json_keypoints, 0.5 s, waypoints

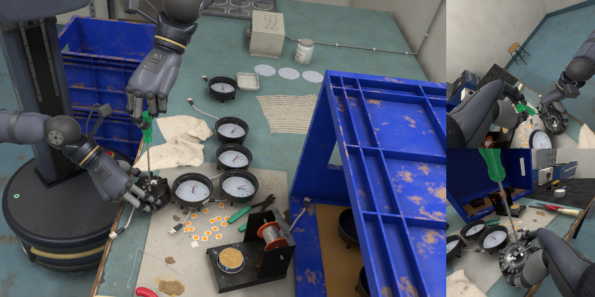R 589 -28 30, 19 68 -71, 96 -28 -1, 78, tips 16 2 124, 24 93 126, 7 96 126, -11 43 56, -22 41 51. L 601 -29 249, 0 0 -100, -37 93 0, 11, tips 16 -34 124, 24 -59 125, 5 -60 124, -10 -43 56, -22 -41 51. Camera 1139 -360 743, -52 53 -67, 65 75 9
{"right": {"points": [565.7, -109.7, 115.4, 542.0, -14.3, 31.0, 635.5, -42.1, 29.7], "thumb": [16.1, 2.1, 124.3], "index": [24.4, 93.1, 125.8], "middle": [6.8, 96.3, 125.6], "ring": [-10.6, 42.6, 56.0], "little": [-21.9, 41.3, 50.8]}, "left": {"points": [600.9, -28.6, 369.4, 595.8, -14.5, 249.3, 607.2, -42.8, 249.4], "thumb": [16.0, -34.1, 123.9], "index": [23.8, -59.0, 124.9], "middle": [5.3, -60.3, 124.4], "ring": [-9.8, -42.8, 55.6], "little": [-21.7, -41.4, 51.2]}}

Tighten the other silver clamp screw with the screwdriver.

{"right": {"points": [565.1, -109.1, 113.2, 548.6, -16.4, 28.0, 628.2, -39.5, 27.7], "thumb": [10.5, 34.2, 121.3], "index": [23.1, 77.4, 126.1], "middle": [7.4, 77.4, 124.3], "ring": [-10.8, 42.8, 55.7], "little": [-21.5, 41.3, 50.8]}, "left": {"points": [601.6, -28.6, 366.2, 601.3, -18.4, 246.3, 601.7, -38.4, 246.2], "thumb": [11.6, -59.8, 113.0], "index": [21.2, -46.5, 120.6], "middle": [5.5, -45.9, 116.9], "ring": [-9.9, -42.1, 56.0], "little": [-21.0, -40.4, 52.4]}}
